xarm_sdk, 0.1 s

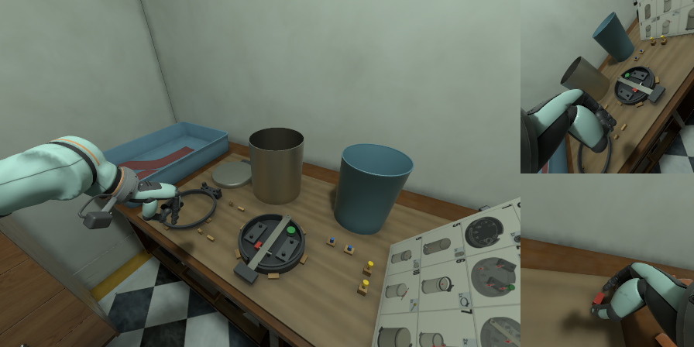R 695 -449 834, 32 27 -91, 65 -76 0, 19, tips 13 18 105, 13 61 105, 5 37 62. L 421 298 1015, 0 0 -100, -87 50 0, 0, tips 18 -37 67, 14 -41 105, 5 -36 62. Base. Camera 183 24 1332, 79 24 -56, 26 -96 -5
right.set_servo_cartesian([695.3, -448.9, 833.6, -179.8, -24.8, 40.3])
right.set_gripper_position(195)
right.move_thumb(12.9, 18.0, 104.6)
right.move_index(13.1, 61.5, 105.3)
right.move_middle(5.3, 36.8, 62.1)
left.set_servo_cartesian([421.5, 298.2, 1015.3, -180.0, 0.1, -120.0])
left.set_gripper_position(0)
left.move_thumb(17.7, -36.9, 67.4)
left.move_index(14.4, -40.5, 104.6)
left.move_middle(5.0, -36.4, 62.5)
base.move(0.0, 0.0, 0.0)

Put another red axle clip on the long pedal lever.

right.set_servo_cartesian([697.3, -447.8, 827.9, -179.9, -24.8, 40.3])
right.set_gripper_position(197)
right.move_thumb(13.0, 17.9, 104.6)
right.move_middle(5.3, 36.9, 62.2)
left.set_servo_cartesian([421.0, 298.1, 1015.3, -179.9, 0.0, -120.0])
left.move_thumb(18.4, -37.0, 67.6)
left.move_index(14.2, -40.4, 104.5)
left.move_middle(4.9, -36.3, 62.7)
base.move(0.0, 0.1, 0.0)
